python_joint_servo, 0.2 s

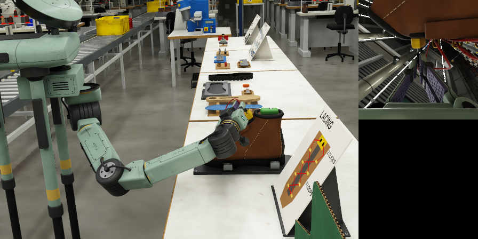R joints 75 67 -59 78 -27 73 78, 772 -189 227, 41 89 18, -73 44 -52, 5. Torso joints 617. Base. Camera 463 -1659 647, 7 95 -29, 100 -8 -5
arm.servo_j([1.308, 1.172, -1.029, 1.353, -0.468, 1.273, 1.370])
arm.gripper.move(0.005)
torso.move(0.617)
base.move(0.000, 0.000, 0.000)

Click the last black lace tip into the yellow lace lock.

arm.servo_j([1.306, 1.169, -1.032, 1.349, -0.472, 1.273, 1.368])
arm.gripper.move(0.000)
